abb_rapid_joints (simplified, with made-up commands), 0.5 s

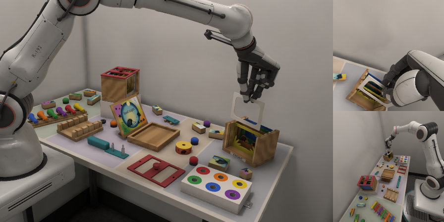R joints 47 29 74 11 50 -54, 616 -485 240, 3 -2 -100, 94 -35 4, 0, tips 21 58 176, 33 77 178, 9 76 177, -15 61 79, -31 59 72. Torso joints 472. Base. Camera -362 -746 581, 79 47 -39, 53 -85 5
MoveAbsJ [47.5,28.8,74.5,11.2,50.5,-53.6], v10, fine, tool0;
g_MoveTo 0.0;
Set_thumb [21.4,57.8,175.7];
Set_index [33.1,76.7,177.7];
Set_middle [8.7,75.5,176.8];
Set_ring [-14.8,60.7,79.4];
Set_little [-31.4,59.4,72.4];
Set_torso [471.6];
Set_base [0.0,0.0,0.0];

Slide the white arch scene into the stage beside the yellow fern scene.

MoveAbsJ [47.8,30.0,73.8,13.1,49.9,-55.9], v20, fine, tool0;
Set_thumb [23.3,71.1,170.6];
Set_index [31.6,70.4,175.2];
Set_middle [8.2,69.0,173.4];
Set_ring [-14.3,60.5,79.3];
Set_little [-30.7,59.3,72.5];
Set_base [-0.1,0.0,0.0];
